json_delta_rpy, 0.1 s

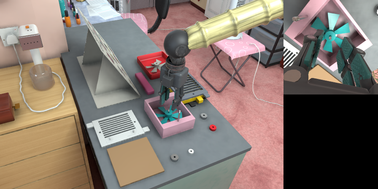R 719 -164 101, 0 0 -100, -99 -13 0, 38. Base. Camera 331 394 705, 52 -55 -65, -71 -70 2

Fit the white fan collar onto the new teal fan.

{"arm": {"position": {"x": -14.3, "y": 5.8, "z": 13.1}, "rotation": {"roll": 0.0, "pitch": 0.0, "yaw": 1.0}}}
